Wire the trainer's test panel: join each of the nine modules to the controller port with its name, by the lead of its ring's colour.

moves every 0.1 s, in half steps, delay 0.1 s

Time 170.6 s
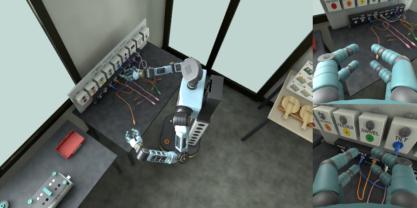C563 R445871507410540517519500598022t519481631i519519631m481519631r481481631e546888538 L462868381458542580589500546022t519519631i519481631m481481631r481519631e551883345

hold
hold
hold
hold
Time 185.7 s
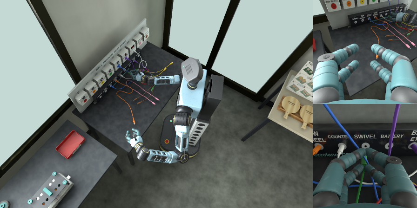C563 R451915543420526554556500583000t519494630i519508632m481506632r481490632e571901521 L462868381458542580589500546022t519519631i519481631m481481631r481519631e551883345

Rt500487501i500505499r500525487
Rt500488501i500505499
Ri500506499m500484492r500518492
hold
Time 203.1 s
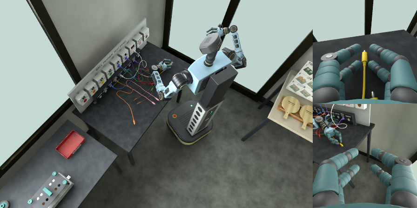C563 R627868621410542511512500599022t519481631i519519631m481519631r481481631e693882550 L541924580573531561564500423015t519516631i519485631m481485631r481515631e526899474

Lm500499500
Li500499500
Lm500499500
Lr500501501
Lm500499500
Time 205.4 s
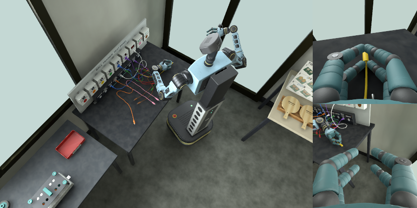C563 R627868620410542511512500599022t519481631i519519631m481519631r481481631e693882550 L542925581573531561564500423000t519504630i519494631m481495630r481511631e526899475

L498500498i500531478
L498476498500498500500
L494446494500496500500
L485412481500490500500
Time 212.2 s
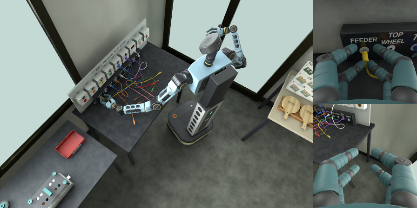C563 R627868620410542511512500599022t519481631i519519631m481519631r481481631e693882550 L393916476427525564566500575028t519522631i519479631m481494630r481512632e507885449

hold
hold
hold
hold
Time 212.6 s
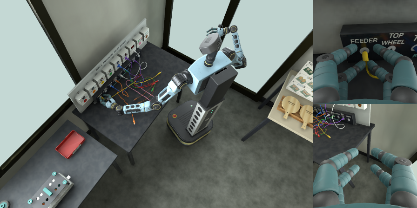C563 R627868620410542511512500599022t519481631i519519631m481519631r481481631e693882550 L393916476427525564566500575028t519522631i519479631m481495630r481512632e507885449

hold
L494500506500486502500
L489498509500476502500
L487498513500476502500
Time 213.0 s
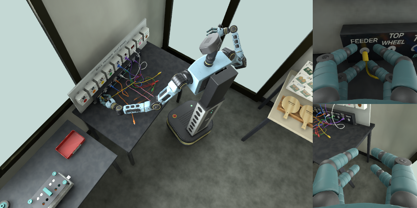C563 R627868620410542511512500599022t519481631i519519631m481519631r481481631e693882550 L393916476426525563565500576028t519522631i519479631m481495630r481512632e507885449

L485498513
L481500515
L477502514
L477502514
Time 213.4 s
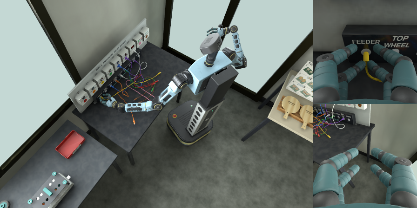C563 R628868620410542511512500599022t519481631i519519631m481519631r481481631e693882550 L392915477421526555557500582028t519522631i519479631m481495630r481512631e510887450

L477502514i500499500
L477504514
L479504513
L492502503m500508496
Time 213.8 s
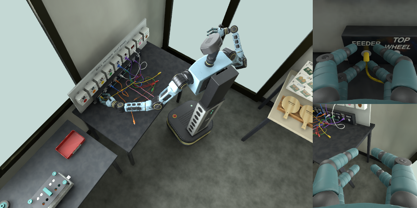C563 R628868620410541511511500599022t519481631i519519631m481519631r481481631e693882550 L391915477421526555557500582028t519522631i519478631m481495630r481512631e508887451

L504498496r500490497
L506498494
hold
hold
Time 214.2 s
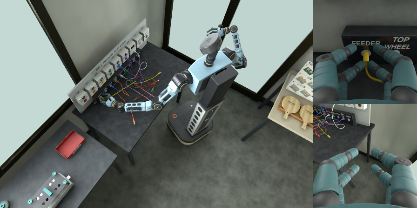C563 R627868620410542511512500599022t519481631i519519631m481519631r481481631e693882550 L391915477421526555557500582028t519522631i519478631m481494630r481512631e510887450

hold
hold
hold
hold
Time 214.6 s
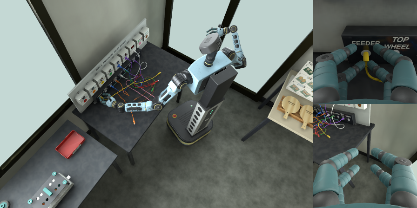C563 R627868620410542511512500599022t519481631i519519631m481519631r481481631e693882550 L392915477420525555557500582028t519522631i519478631m481494630r481512631e511888450

Lr500489496
L502498498
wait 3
Lt500497500i500503500m500484501r500508500
Lm500482501r500510500
L513490491m500481501r500510499e513502481
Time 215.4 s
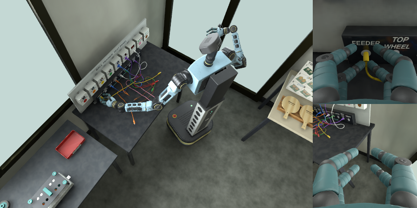C563 R627868620410542511512500599022t519481631i519519631m481519631r481481631e693882550 L392915477420525555557500582028t519522631i519478631m481492630r481513631e511888450

L531476480m500494500r500504500
L559462464500504500500m500501500r500499500
L586454450500512500500m500504500
L608454441500524500500
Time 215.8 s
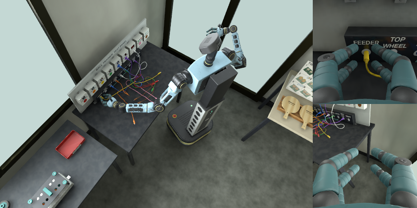C563 R627868620410542510512500599022t519481631i519519631m481519631r481481631e693882550 L395913475420525555557500582023t519519631i519481631m481478631r481521631e515889445

L624462438500536500500
L628474441500546500500
L628484443500552500500
L624490450500554500500
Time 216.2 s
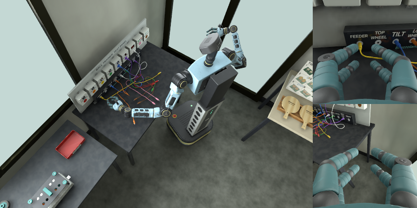C563 R627868620410542511512500599022t519481631i519519631m481519631r481481631e693882550 L412907466429526566568500573023t519519631i519481631m481481631r481519631e528890435

L619492460500556500500
L616494476500556500500
L611496491500556500500
L603498511500556498500
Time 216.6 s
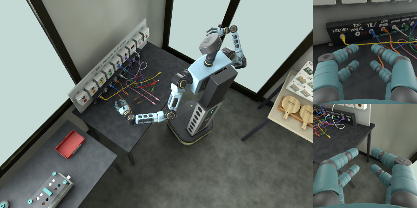C563 R627868620410542511512500599022t519481631i519519631m481519631r481481631e693882550 L431906460450527582585500552022t519519631i519481631m481481631r481519631e534887429

L596498531500556498500
L585498548500556498500
L576498561500556500500e485488491
L569500569500558500500
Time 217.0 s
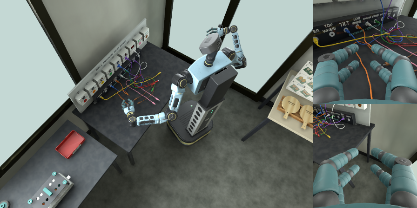C563 R627868620410542511512500599022t519481631i519519631m481519631r481481631e693882550 L447905463475527593597500526022t519519631i519481631m481481631r481519631e536886426

L565500575500556500500
L563500576500556500500
L561500578498556500500
L561500578498556500500
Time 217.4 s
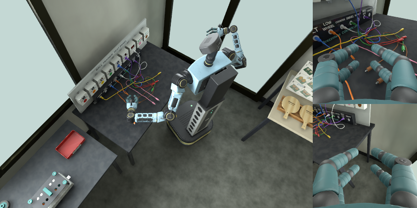C563 R627868620410542511512500599022t519481631i519519631m481519631r481481631e693882550 L458906474502528596600500497022t519519631i519481631m481481631r481519631e532884425

L559498578498556500500
L561498580500556500500
L563498580500556500500
L563498582500554502500
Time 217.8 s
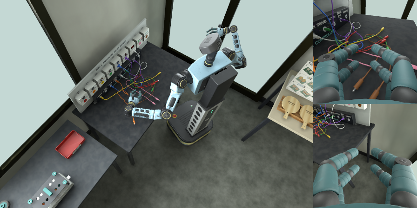C563 R627868620410542511512500599022t519481631i519519631m481519631r481481631e693882550 L468906486530529591595500469022t519519631i519481631m481481631r481519631e527884428

L564500585500554502500e451488517
L566500589498554502500e445482514
L570500591498554502500e442484524
L574500595500554502500e445494538
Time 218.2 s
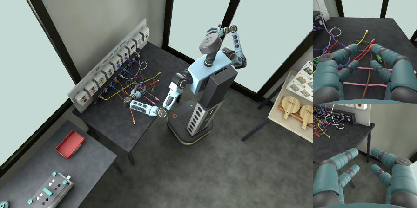C563 R627868620410542511512500599022t519481631i519519631m481519631r481481631e693882550 L478906499555529579582500443022t519519631i519481631m481481631r481519631e520883431

L579500602500554502500e448500553
L585504606500552502500e444496556
L589514604500550502500e449500565
L584528592500542502500
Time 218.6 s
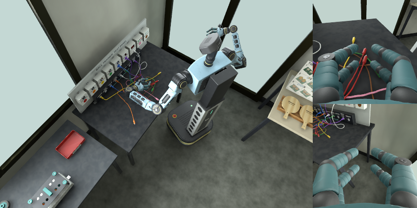C563 R627868620410542511512500599022t519481631i519519631m481519631r481481631e693882550 L490906514574530560562500422022t519519631i519481631m481481631r481519631e511882437

L571540571500532500500
L551540548500520500500
L530528526
L515516511500504502500
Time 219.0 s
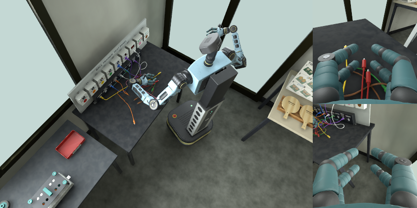C563 R627868621410542511512500599022t519481631i519519631m481519631r481481631e693882550 L502911526585530543546500411022t519519631i519481631m481481631r481519631e507884447

hold
hold
hold
L500498498
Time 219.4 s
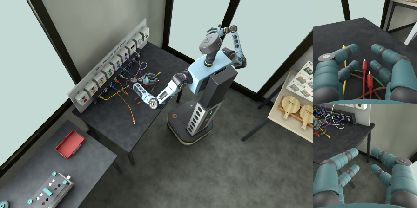C563 R627868620410542511512500599022t519481631i519519631m481519631r481481631e693882550 L504913528585531542544500410022t519519631i519481631m481481631r481519631e507885448

L504506500
L512520503
L522536507500498500500
L527546510
L527546512
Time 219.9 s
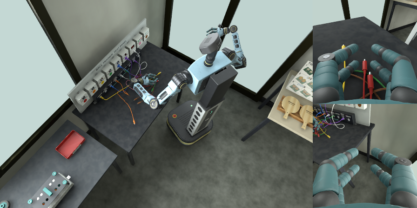C563 R627868620410542511512500599022t519481631i519519631m481519631r481481631e693882550 L505916528585531542544500410022t519519631i519481631m481481631r481519631e508886449

L525542510500498500500
L522536507
L516530505
L512522505
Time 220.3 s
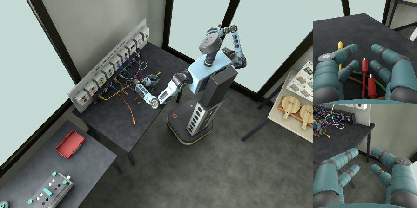C563 R627868620410542511512500599022t519481631i519519631m481519631r481481631e693882550 L509922530585531543545500411022t519519631i519481631m481481631r481519631e511888450

hold
hold
hold
L502502498
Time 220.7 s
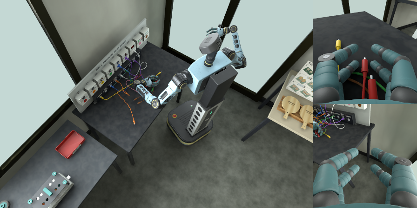C563 R627868620410542511512500599022t519481631i519519631m481519631r481481631e693882550 L510925531585531543545500411022t519519631i519481631m481481631r481519631e511889451

hold
hold
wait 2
Lm500502500r500497500
Lm500518495r500482495
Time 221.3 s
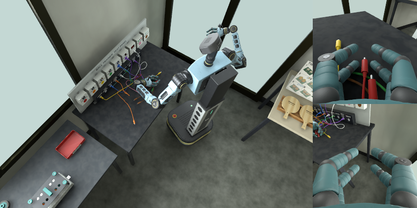C563 R627868620410542511512500599022t519481631i519519631m481519631r481481631e693882550 L510925531585531543545500411022t519519631i519481631m481481631r481519631e511889451

hold
Lm500514496r500486496
L500500498m498509497r497492497
Lm498509497r497492497
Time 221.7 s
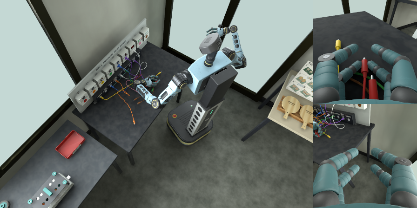C563 R627868620410542511512500599022t519481631i519519631m481519631r481481631e693882550 L510925531585531543545500411022t519519631i519481631m481487630r481512630e512889451

Lm498509497r497492497
hold
hold
Lm500518491r500483491
Lm500520490r500481490
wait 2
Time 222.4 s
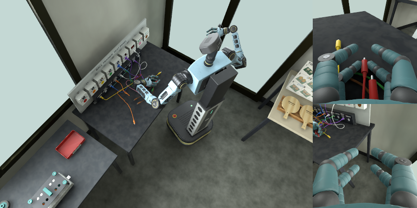C563 R627868621410542511512500599022t519481631i519519631m481519631r481481631e693882550 L510925531585531543545500411022t519519631i519481631m481488630r481511630e512889451

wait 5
L500490498
L500480498
L500464498
L500456498
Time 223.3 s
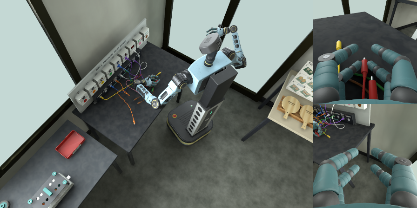C563 R627868621410542511512500599022t519481631i519519631m481519631r481481631e693882550 L510924531585531543545500411022t519519631i519481631m481488630r481511630e511889450

L502462498
hold
hold
hold
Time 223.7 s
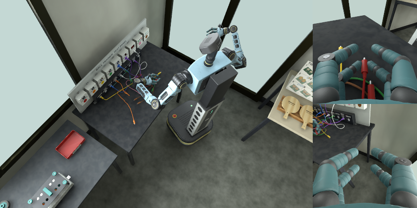C563 R627868620410542511512500599022t519481631i519519631m481519631r481481631e693882550 L511918531585531543545500411022t519519631i519481631m481488630r481511630e511888448

hold
hold
L498478498
L500464498
L510482503500502500500
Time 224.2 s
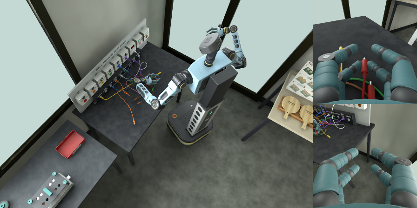C563 R627868620410542511512500599022t519481631i519519631m481519631r481481631e693882550 L511918531585531543545500411022t519519631i519481631m481488630r481511630e511887448

L525516510502504500500
L543538519
L551540523
L543526519500502500500
